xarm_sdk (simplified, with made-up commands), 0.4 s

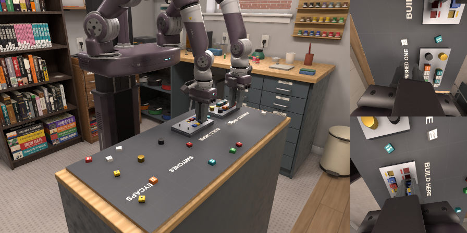R 413 -17 896, 0 0 -100, 100 0 0, 14. L 473 138 927, 1 0 -100, -98 19 -1, 24. Base. Camera 917 -755 1283, -60 69 -40, 75 66 1
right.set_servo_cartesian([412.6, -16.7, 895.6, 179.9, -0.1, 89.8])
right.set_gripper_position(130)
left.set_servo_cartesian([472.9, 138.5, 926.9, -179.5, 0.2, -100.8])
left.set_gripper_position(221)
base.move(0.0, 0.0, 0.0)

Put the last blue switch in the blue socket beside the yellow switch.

right.set_servo_cartesian([413.1, -16.2, 887.7, 179.7, -0.2, 89.8])
right.set_gripper_position(0)
left.set_servo_cartesian([472.7, 138.5, 926.9, -179.5, 0.2, -100.8])
base.move(-0.2, 0.2, 0.0)
